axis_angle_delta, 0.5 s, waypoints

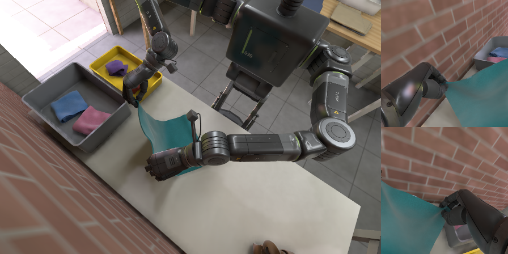R 513 -256 301, 36 14 -92, 85 -45 27, 0, tips 15 50 120, 28 54 125, 4 56 125, -12 50 121, -28 52 109. L 635 -54 302, 8 -38 -92, -85 45 -26, 0, tips 15 -48 121, 16 -58 126, 3 -52 124, -12 -49 122, -28 -51 109. Base. Camera 713 95 892, -38 -21 -90, -60 79 7

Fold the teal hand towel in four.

right position: 4.3 -2.6 -6.1; rotation: -0.43 -0.90 -0.03 1.0; thumb: 0.4 2.1 -1.3; index: -0.8 -1.6 -0.8; middle: 0.0 -0.9 -0.5; ring: 0.0 0.0 0.0; little: 0.0 0.1 0.0
left position: 4.4 -2.6 -6.1; rotation: -0.58 -0.81 -0.11 1.4; thumb: 0.4 -2.4 -1.4; index: 0.4 2.2 -0.9; middle: 0.1 0.7 -0.3; ring: 0.0 0.0 0.0; little: 0.0 0.0 0.0
base: 0.0 0.0 0.0
